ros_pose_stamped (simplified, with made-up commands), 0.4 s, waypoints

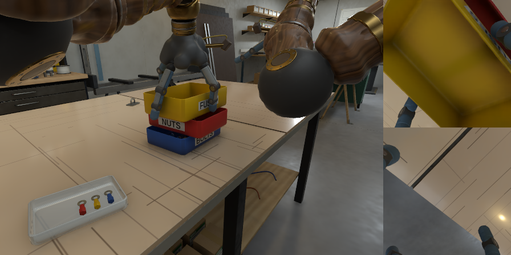R 558 -408 175, 28 -9 -96, 4 -99 11, 173, tips 0 -97 179, 144 0 160, 0 96 179, -144 0 160. L 712 -143 140, 20 -24 -95, -98 -9 -19, 155, tips 0 91 179, 120 0 175, 1 -83 179, -132 0 167. Camera 281 328 280, 62 -70 -35, -76 -65 -1
right_pose: {position: {x: 0.5576, y: -0.4077, z: 0.1748}, orientation: {x: 0.988, y: 0.030, z: 0.141, w: 0.052}}
right_gripper: {position: 0.1734}
right_thumb: {thumb_x: 0.0000, thumb_y: -0.0966, thumb_z: 0.1789}
right_index: {index_x: 0.1438, index_y: 0.0000, index_z: 0.1596}
right_middle: {middle_x: -0.0001, middle_y: 0.0964, middle_z: 0.1789}
right_ring: {ring_x: -0.1436, ring_y: 0.0000, ring_z: 0.1597}
left_pose: {position: {x: 0.7118, y: -0.1430, z: 0.1397}, orientation: {x: 0.720, y: -0.676, z: 0.159, w: 0.019}}
left_gripper: {position: 0.1546}
left_thumb: {thumb_x: 0.0000, thumb_y: 0.0910, thumb_z: 0.1791}
left_index: {index_x: 0.1202, index_y: -0.0004, index_z: 0.1748}
left_middle: {middle_x: 0.0007, middle_y: -0.0832, middle_z: 0.1793}
left_ring: {ring_x: -0.1323, ring_y: -0.0001, ring_z: 0.1673}

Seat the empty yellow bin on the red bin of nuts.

right_pose: {position: {x: 0.5574, y: -0.4078, z: 0.1750}, orientation: {x: 0.988, y: 0.030, z: 0.141, w: 0.052}}
right_gripper: {position: 0.1737}
right_thumb: {thumb_x: 0.0000, thumb_y: -0.0969, thumb_z: 0.1789}
right_index: {index_x: 0.1466, index_y: 0.0000, index_z: 0.1568}
right_middle: {middle_x: -0.0002, middle_y: 0.0968, middle_z: 0.1788}
right_ring: {ring_x: -0.1469, ring_y: 0.0000, ring_z: 0.1565}
left_pose: {position: {x: 0.7114, y: -0.1440, z: 0.1529}, orientation: {x: 0.719, y: -0.676, z: 0.160, w: 0.019}}
left_gripper: {position: 0.1784}
left_thumb: {thumb_x: 0.0000, thumb_y: 0.0994, thumb_z: 0.1791}
left_index: {index_x: 0.1448, index_y: -0.0003, index_z: 0.1582}
left_middle: {middle_x: -0.0003, middle_y: -0.0981, middle_z: 0.1793}
left_ring: {ring_x: -0.1446, ring_y: 0.0000, ring_z: 0.1584}
